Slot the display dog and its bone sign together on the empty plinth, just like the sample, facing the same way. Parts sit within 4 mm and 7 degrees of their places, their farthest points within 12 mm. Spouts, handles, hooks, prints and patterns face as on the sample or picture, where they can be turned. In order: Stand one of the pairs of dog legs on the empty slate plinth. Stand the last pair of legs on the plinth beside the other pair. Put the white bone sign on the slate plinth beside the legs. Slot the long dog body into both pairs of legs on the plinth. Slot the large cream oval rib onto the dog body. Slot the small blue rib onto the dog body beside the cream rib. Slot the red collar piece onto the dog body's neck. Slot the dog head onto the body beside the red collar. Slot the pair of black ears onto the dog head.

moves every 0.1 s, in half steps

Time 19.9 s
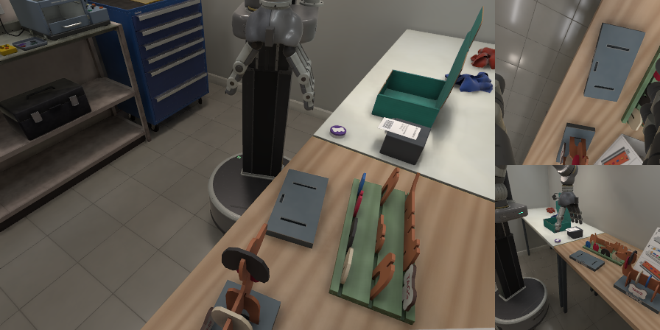C541 R511579410500600500598500478152t500408676i530590678m500590678r470590678e514461495

hold
B500500497
B502500490
B503500480
R496500498 B505500470
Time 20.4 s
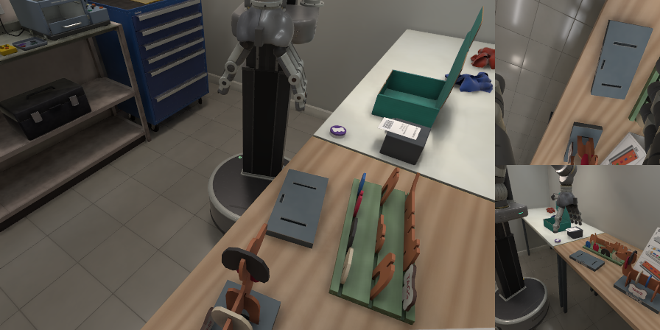C541 R505579409500600500597500474152t500408676i530590678m500590678r470590678e512461495

B506500461
B507500453
B508500445
R499500501 B510499438
B510499432
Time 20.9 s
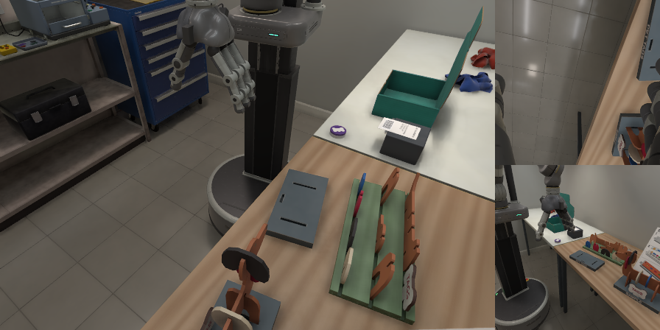C541 R472579411500600500589500455152t500408676i530590678m500590678r470590678e498461494

R497500500 B511499428
B511499426
B512499423
B512499421
R499500501 B512499422
